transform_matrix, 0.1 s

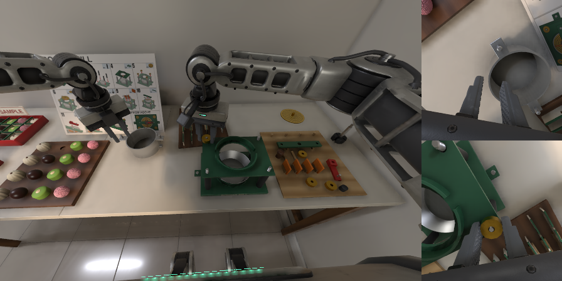R 409 -8 973, 0 0 -100, 30 95 0, 28. L 451 273 954, 1 0 -100, 67 -74 0, 25. Base. Camera 118 -4 1294, 66 -4 -75, -6 -100 0
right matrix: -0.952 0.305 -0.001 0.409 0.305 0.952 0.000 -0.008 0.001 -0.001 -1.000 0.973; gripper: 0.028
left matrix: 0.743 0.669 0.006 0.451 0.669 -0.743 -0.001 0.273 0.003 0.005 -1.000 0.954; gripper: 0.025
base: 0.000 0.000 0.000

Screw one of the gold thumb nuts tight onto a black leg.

right matrix: -0.855 0.519 -0.001 0.410 0.519 0.855 0.000 -0.008 0.001 -0.001 -1.000 0.973; gripper: 0.017
left matrix: 0.743 0.669 0.006 0.452 0.669 -0.743 -0.001 0.273 0.003 0.005 -1.000 0.954
